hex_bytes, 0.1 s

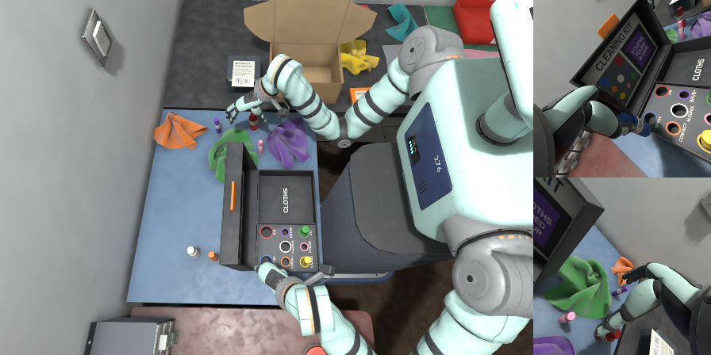R -44 718 483, 0 100 0, -100 0 -1, 81, tips 13 -10 103, 18 89 104, 3 90 105. L 27 734 60, 6 99 12, 87 0 -49, 11, tips 13 -27 105, 18 -51 105, 3 -51 105. Base. Camera 870, 2 92 39, 100 -2 0

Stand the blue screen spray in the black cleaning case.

80080080080080080000080080080080080080080080080082F7A3842800800800FFF800800800800800800800800800800800800
